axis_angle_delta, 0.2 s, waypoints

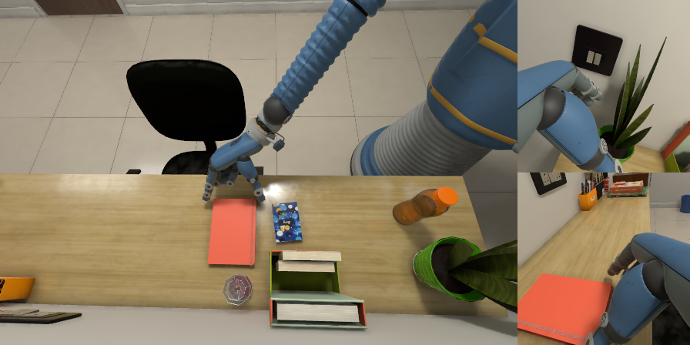R 986 -400 51, 41 41 -81, 70 -71 0, 109, tips 27 -17 196, 27 164 198, 11 70 119, -19 65 106. L 533 134 351, 71 -21 -67, -36 -93 -9, 154, tips 26 17 196, 37 -167 199, 7 -168 200, -22 -169 194. Camera 1067 -156 807, -24 -30 -92, -72 69 -3

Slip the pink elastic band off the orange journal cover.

right position: 3.2 1.2 1.3; rotation: -0.66 0.75 0.03 8.5; gripper: 10.9; thumb: 0.0 0.0 0.0; index: 0.0 0.2 -0.1; middle: 0.0 0.0 0.0; ring: 0.0 0.0 -0.1
left position: 0.0 0.0 0.0; rotation: -0.16 0.52 -0.84 0.1
